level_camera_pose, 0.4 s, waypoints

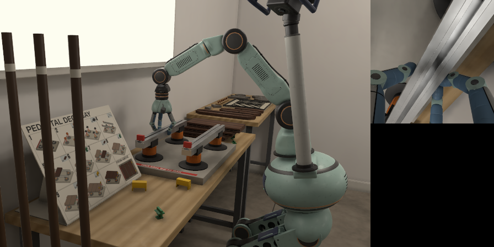R -90 384 1527, 3 100 1, -93 2 38, 28, tips 0 -35 147, 7 14 141, -7 14 141. Base. Camera 499, 1 22 98, 100 -5 0
R477596632503600501407502538028t500500500i500500500m500500500 B500500500

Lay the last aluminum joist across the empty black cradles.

R478596632503600501407502538014t500539480i501473492m500473492
